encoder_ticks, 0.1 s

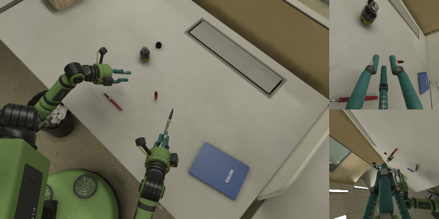R joints 66 8 -71 86 -108 39 -89, 508 223 170, 20 87 -45, -26 -39 -88, 14. L joints -21 17 56 134 -140 74 75, 349 526 102, 75 33 -56, 59 4 81, 28. Torso joints 622. Camera 454 -104 1103, 5 42 -90, 100 -2 5
2798,2139,1239,3031,820,2495,1041,14,1807,2244,2689,3571,457,2892,2899,28,622

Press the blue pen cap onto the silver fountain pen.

2814,2171,1224,3037,918,2491,766,9,1776,2169,2784,3596,424,2915,2981,28,622
